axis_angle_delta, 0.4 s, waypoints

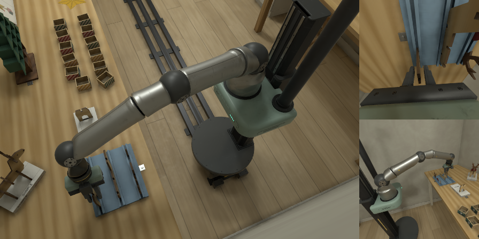R 744 229 893, 0 37 -93, -100 0 0, 24. Base. Camera 574 517 1816, -21 -44 -87, -92 38 3

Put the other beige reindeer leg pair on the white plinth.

position: 0.0 0.0 0.0; gripper: 0.0
base: 0.0 0.0 0.0
